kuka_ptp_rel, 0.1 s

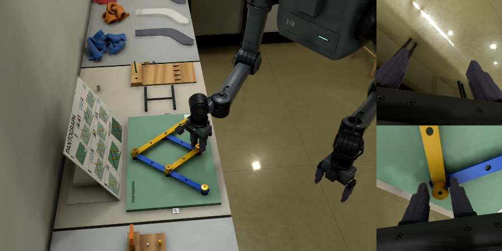R joints 1 3 -23 93 57 -94 142, 401 -182 57, 0 1 -100, 8 -100 -1, 35. L joints -31 -3 9 130 14 -99 -23, 242 308 128, 0 0 -100, 0 100 0, 94. Torso joints 536. Base. Camera 1176 670 1220, -48 -56 -67, -76 65 0

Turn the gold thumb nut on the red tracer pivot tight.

R: PTP_REL {A1 0.07, A2 0.27, A3 -0.25, A4 0.22, A5 0.11, A6 -0.32, A7 0.15}
R: GRIP(39.7)
